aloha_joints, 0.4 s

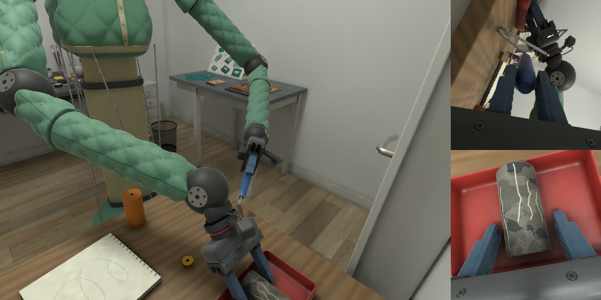R joints 51 3 -62 49 -154 43 30, 1029 112 23, 62 22 -76, 34 -94 0, 62. L joints 14 48 -44 97 16 9 -50, 768 252 76, 77 -62 -12, 22 7 97, 23. Torso joints 871. Base. Camera 1246 -83 472, -77 42 -48, 46 89 3
[0.253, 0.838, -0.773, 1.686, 0.275, 0.149, -0.881, 0.21, 0.892, 0.045, -1.089, 0.857, -2.693, 0.751, 0.527, 0.56, 0.871, 0.000, 0.000, 0.000]

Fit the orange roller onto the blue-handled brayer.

[0.252, 0.838, -0.773, 1.687, 0.275, 0.149, -0.881, 0.13, 0.890, 0.090, -1.084, 0.971, -2.699, 0.824, 0.553, 0.56, 0.871, 0.000, 0.000, 0.000]
